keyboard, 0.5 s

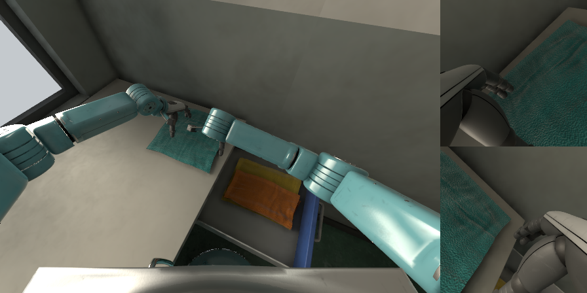R 29 506 381, 0 100 -1, 43 1 90, 96, tips 15 -12 123, 21 106 124, 4 106 126. L -160 513 469, 0 100 -1, -43 -1 -90, 96, tips 15 12 123, 21 -106 124, 4 -106 125. Base. Head 0 55. Camera 1306, 0 82 57, 100 0 0

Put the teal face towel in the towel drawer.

R> a48 f21 w24 L> a46 f18 w23
